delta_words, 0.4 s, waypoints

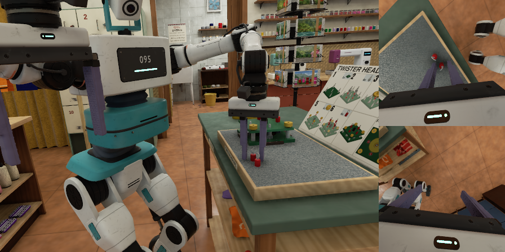R -208 115 361, 0 100 0, -57 0 -82, 128. L 165 284 644, 0 100 0, -92 0 38, 35. Base. Camera 333, -2 28 96, 100 6 0

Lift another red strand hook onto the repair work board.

R right 0 L right 5 up 73 away 7 tipaway 0 B500500500
